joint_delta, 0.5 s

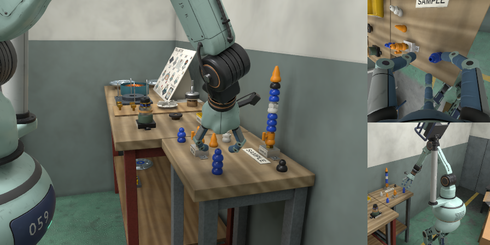R joints -14 29 116 65 37 46, 405 252 895, 0 59 -81, 0 -81 -59, 59, tips 0 -38 147, 33 19 147, -32 18 146. Torso joints 268. Base. Camera 383 -503 1162, -9 96 -28, 100 9 1

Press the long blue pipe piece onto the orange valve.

R495537494541485453486t500509500i494497500m506497500
